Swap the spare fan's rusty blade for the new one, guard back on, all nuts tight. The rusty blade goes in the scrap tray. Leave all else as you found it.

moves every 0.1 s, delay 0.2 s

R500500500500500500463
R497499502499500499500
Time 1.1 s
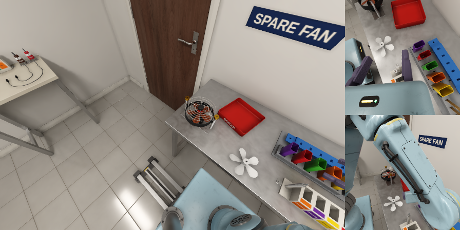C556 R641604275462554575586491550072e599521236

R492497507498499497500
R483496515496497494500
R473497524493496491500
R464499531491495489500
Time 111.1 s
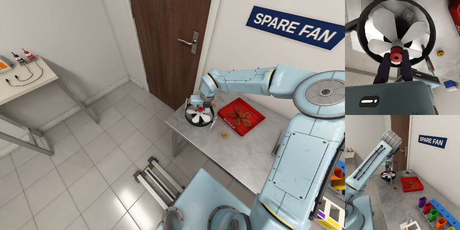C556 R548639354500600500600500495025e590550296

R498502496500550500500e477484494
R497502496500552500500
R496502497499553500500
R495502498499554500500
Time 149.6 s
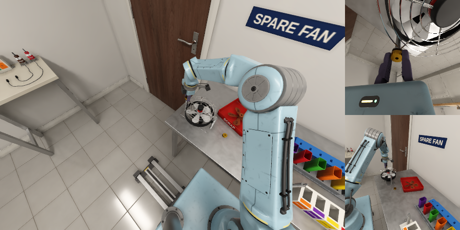C556 R527634368500600500493500400023e557547301

R495502504499556500500
R495502505499557500500
R496501506499556500500
R497501507499557500500
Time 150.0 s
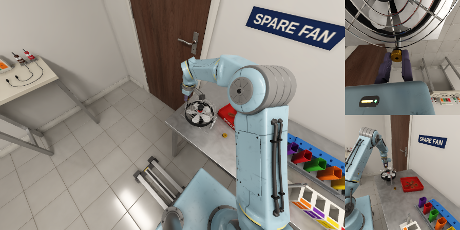C556 R525634369500600501428500430023e549547299

R498501507499558500500
R499501508499558500500
R501501508499559500500
R502500508500560501500
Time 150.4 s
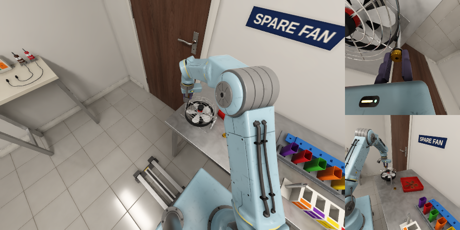C556 R524634371500600500400500509023e541548299

R503499507500560500500
R504499506500559500500
R505498505500559501500
R506497504500558501500
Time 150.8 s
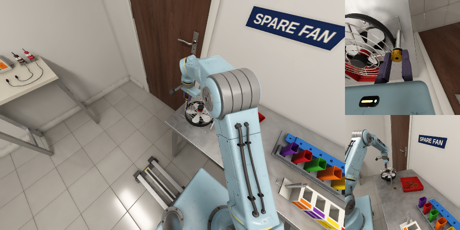C556 R525634373500600500445500583023e534550299

R504497503500539500500
R502497502500516500500
hold
hold
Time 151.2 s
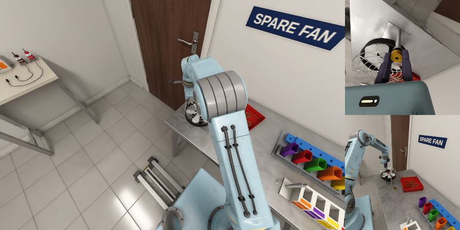C556 R527634373500600500499500600023e530551298

R501498503500500500510
R501499505500496500509
R498500503500475500500
R494501499500453500500
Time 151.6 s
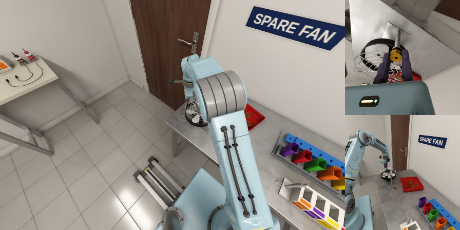C556 R527634374500600500493500600032e531551299

R493500496500443500500
R494500495500441500500
R495500494501440500500
R496500493501441500500
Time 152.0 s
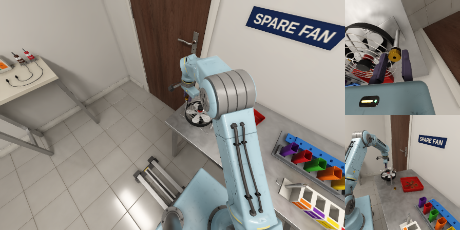C556 R524634373500600500420500559032e536550299

R498500492500442500500
R499500492500441500500
R501500492501441500500
R503500493501444500500
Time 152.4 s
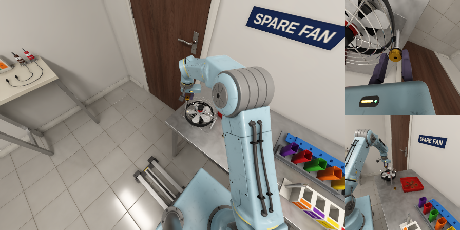C556 R523634370500600500403500475032e544548299

R505500494500444500500
R506500495500443500500
R506500496501444500500
R507500497501447500500
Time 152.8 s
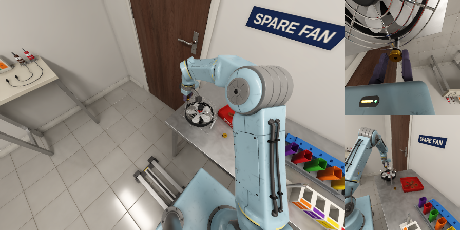C556 R525634367500600500455500410032e552547299

R507500499500446500500
R507500501500447500500
R507500502500447500500
R507500503500447500500
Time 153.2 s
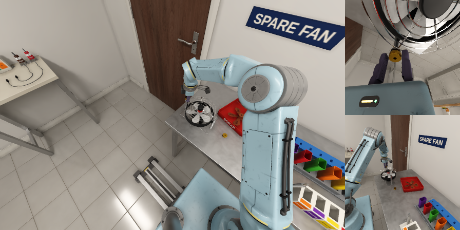C556 R528634367500600500525500403032e560547300

R505500504500448501500
R504500505500449501500
R504501506500449500500
R503500506500456500500e514512507
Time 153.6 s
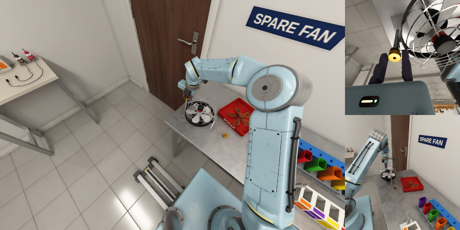C556 R530634369500600500591500458032e566551303

R501500505500464500468e513511506
R499500503500479500500
R496500500500493500500
R499500498500517500500
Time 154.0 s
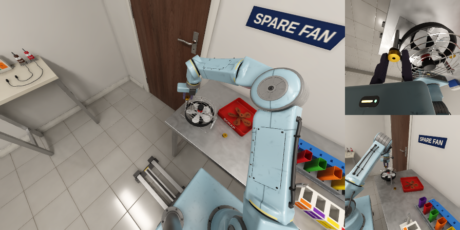C556 R530634371500600500600500501024e571555305

R500500496500538500500
R499500495500549500500
R498500496500552500500
R498500496499553500500
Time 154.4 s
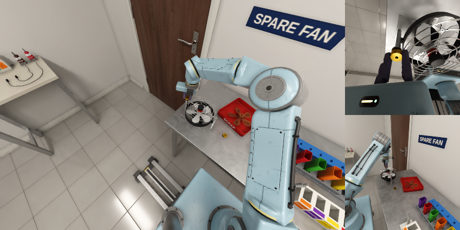C556 R529634369500600500585500448023e568552304

R497500497499552500500
R497500498499552499500
R496500499499553499500
R496500500499553499500
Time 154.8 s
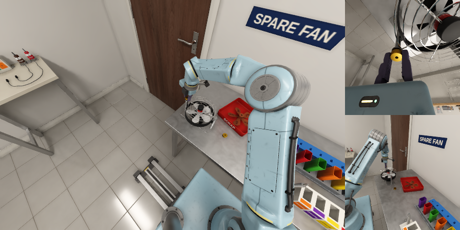C556 R527634368500600500523500403023e562549302

R496500501499553499500
R496500502499553500500
R496500503499554500500
R497501504499556500500
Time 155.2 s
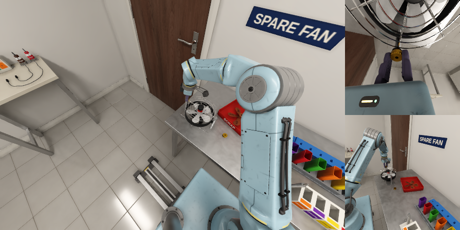C556 R526634368500600500456500410023e555547300

R498501505499557500500
R499500506499557500500
R500500506499556500500
R501500506499557500500
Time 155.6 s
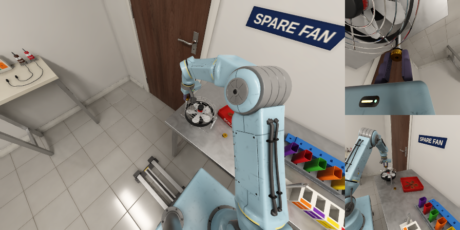C556 R524634370500600501401500484023e548547300

R502500506499558500500
R503501506499560500500
R504501505499559501500
R505500504499559501500
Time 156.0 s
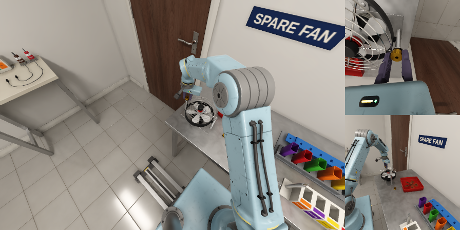C556 R525634372500600500425500566023e540549299

R506500503499559500500
R506500502499560500500
R506500501499549500500
R503500501500526500500
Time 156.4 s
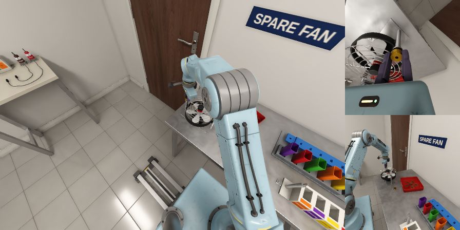C556 R527634373500600500493500600023e534550299

R501500501500508500500
hold
hold
R501500503500499500510
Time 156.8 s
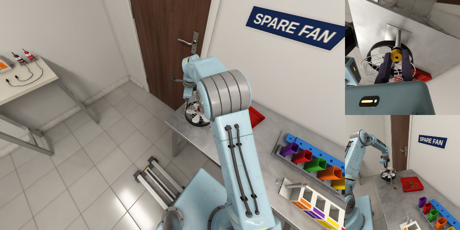C556 R527634373500600500518500598023e532550298

R501500504500495500509
R497501502500474500500
R493500500500452500500
R492500498500442500500
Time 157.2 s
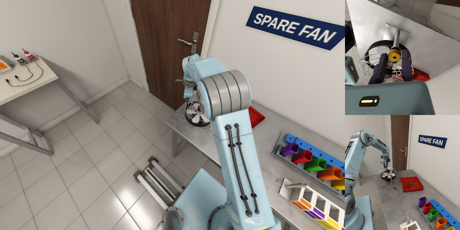C556 R527634374500600500502500600032e533551299

R493500497500441500500
R494500495501440500500
R495500494501441500500
R497500492500441500500
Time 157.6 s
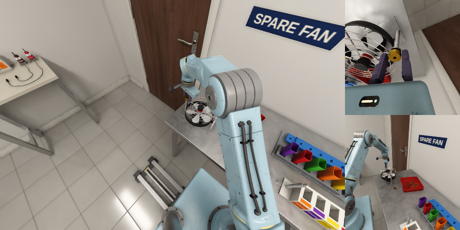C556 R524634373500600500417500555032e540550300

R498500492500441500500
R500499492501443500500
R502500492501444500500
R504500493500444500500
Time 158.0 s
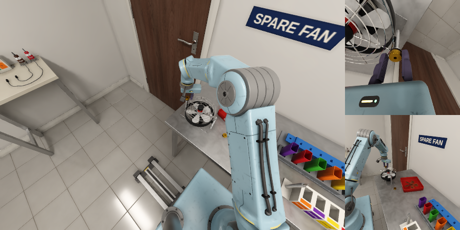C556 R523634369500600500404500471032e547548300

R505500494500443500500
R505500495501445500500
R506500496501447500500
R507500498500447500500
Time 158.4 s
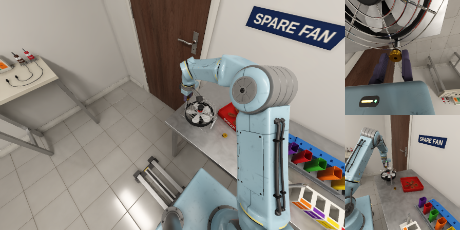C556 R525634367500600500459500409032e555547300

R507500500500447500500
R507501501500447500500
R507501502500448500500
R507500503500449500500
